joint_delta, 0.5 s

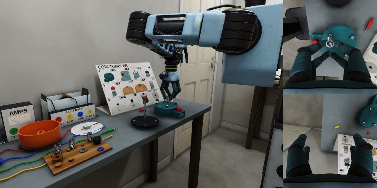R joints 109 63 -92 102 -78 102 131, 459 -297 273, 0 0 -100, 0 100 0, 112, tips 19 -66 131, 19 66 131, -19 66 131, -19 -66 131. L joints 97 13 -106 103 -86 75 84, 379 -22 104, 0 1 -100, 100 -9 0, 15, tips 19 16 131, 19 -16 131, -19 -10 129, -19 10 129. Torso joints 688. Base. Camera -21 740 321, 60 -77 -23, -79 -61 -1

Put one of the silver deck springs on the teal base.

L493503488503486493502486t500498499i500503499m500497501r500503501 B500500500
